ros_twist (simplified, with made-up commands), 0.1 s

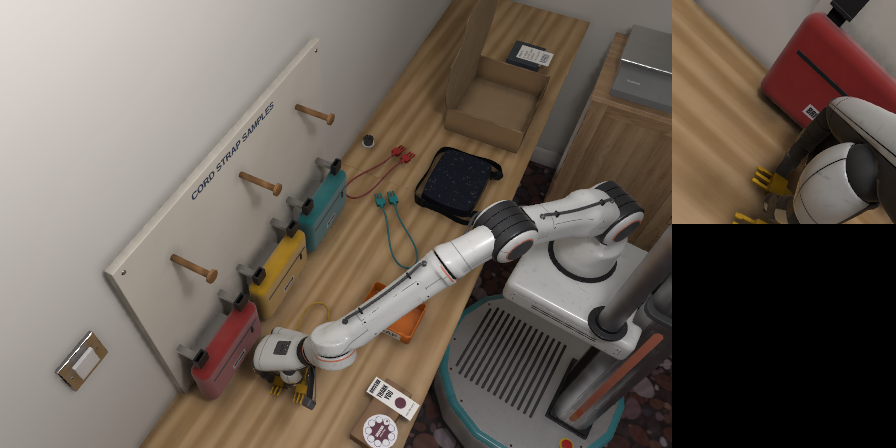R 526 682 22, 1 0 -100, 96 28 1, 9, tips 22 45 177, 22 89 179, 9 62 105, -14 57 93, -30 56 84. Camera 114 1022 1368, 34 -48 -81, -82 -57 0

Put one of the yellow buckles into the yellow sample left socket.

twist: {linear: {x: 0.000, y: 0.000, z: 0.000}, angular: {x: 0.00, y: 0.00, z: 0.00}}
gripper: {position: 0.000}
thumb: {thumb_x: 0.005, thumb_y: 0.020, thumb_z: -0.010}
index: {index_x: 0.006, index_y: -0.015, index_z: -0.009}
middle: {middle_x: 0.000, middle_y: 0.001, middle_z: -0.011}
ring: {ring_x: 0.000, ring_y: 0.000, ring_z: 0.000}
little: {little_x: 0.000, little_y: 0.000, little_z: 0.000}
